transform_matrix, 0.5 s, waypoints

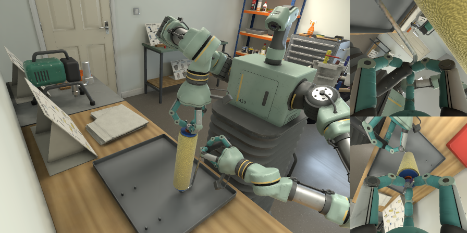R 481 26 300, 2 -4 -100, 99 12 2, 18, tips 0 -17 132, 16 9 132, -14 9 133. L 374 14 169, 0 -99 -12, 97 -3 25, 21, tips 0 16 127, 22 -10 132, -15 -4 130. Base. Camera 874 413 654, -57 -65 -50, -78 63 6
right matrix: -0.121 0.992 0.021 0.481 0.992 0.121 -0.038 0.026 -0.040 0.016 -0.999 0.300; gripper: 0.018; thumb: 0.000 -0.017 0.132; index: 0.016 0.009 0.132; middle: -0.014 0.009 0.133
left matrix: 0.249 0.969 0.000 0.374 0.117 -0.031 -0.993 0.014 -0.961 0.247 -0.121 0.169; gripper: 0.021; thumb: 0.000 0.016 0.127; index: 0.022 -0.010 0.132; middle: -0.015 -0.004 0.130
base: 0.000 0.000 0.000

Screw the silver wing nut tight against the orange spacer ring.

right matrix: 0.264 0.964 0.017 0.481 0.964 -0.263 -0.032 0.025 -0.027 0.025 -0.999 0.298; gripper: 0.014; thumb: 0.000 -0.018 0.132; index: 0.009 0.005 0.133; middle: -0.014 0.007 0.133
left matrix: 0.251 0.968 0.000 0.374 0.119 -0.031 -0.992 0.014 -0.961 0.249 -0.123 0.170; gripper: 0.006; thumb: 0.000 0.010 0.124; index: -0.001 0.001 0.115; middle: 0.001 -0.005 0.122
